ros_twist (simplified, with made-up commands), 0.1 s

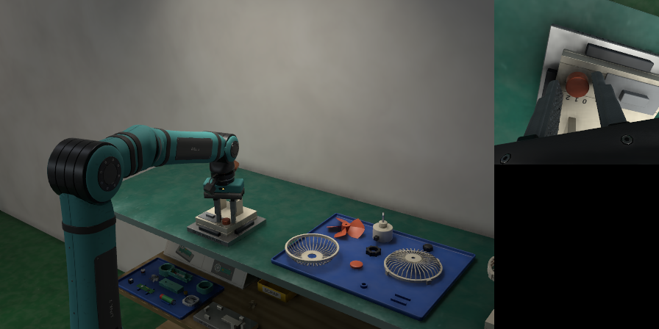R 600 256 66, 0 0 -100, -64 77 0, 33. Camera -291 -1006 863, 57 73 -38, 78 -63 -5

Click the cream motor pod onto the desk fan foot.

twist: {linear: {x: 0.151, y: -0.163, z: 0.094}, angular: {x: -0.01, y: -0.01, z: 0.09}}
gripper: {position: 0.033}
